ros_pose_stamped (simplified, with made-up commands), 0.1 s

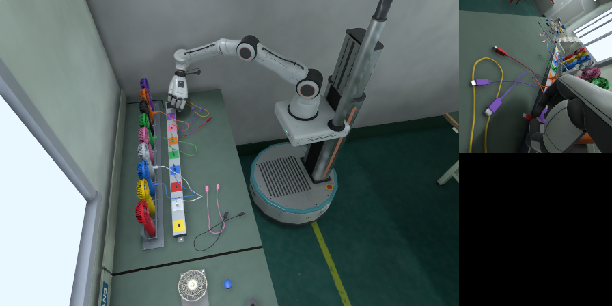R 735 -270 37, 36 2 -93, 5 100 4, 0, tips 24 52 154, 26 80 156, 9 62 99, -14 58 88, -30 57 79. Base. Camera 730 1027 1137, -15 -62 -77, -97 24 -1
pose: {position: {x: 0.7350, y: -0.2697, z: 0.0370}, orientation: {x: 0.030, y: 0.982, z: 0.016, w: 0.185}}
gripper: {position: 0.0000}
thumb: {thumb_x: 0.0242, thumb_y: 0.0517, thumb_z: 0.1541}
index: {index_x: 0.0259, index_y: 0.0797, index_z: 0.1564}
middle: {middle_x: 0.0092, middle_y: 0.0618, middle_z: 0.0987}
ring: {ring_x: -0.0137, ring_y: 0.0576, ring_z: 0.0877}
little: {little_x: -0.0303, little_y: 0.0565, little_z: 0.0795}
base: {forward: 0.0000, left: 0.0000, turn_left: 0.000}

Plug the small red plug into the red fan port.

pose: {position: {x: 0.7384, y: -0.2679, z: 0.0340}, orientation: {x: 0.030, y: 0.982, z: 0.016, w: 0.185}}
thumb: {thumb_x: 0.0244, thumb_y: 0.0532, thumb_z: 0.1534}
index: {index_x: 0.0258, index_y: 0.0779, index_z: 0.1554}
middle: {middle_x: 0.0090, middle_y: 0.0617, middle_z: 0.0990}
ring: {ring_x: -0.0138, ring_y: 0.0578, ring_z: 0.0874}
little: {little_x: -0.0299, little_y: 0.0565, little_z: 0.0795}
base: {forward: 0.0000, left: 0.0001, turn_left: 0.000}
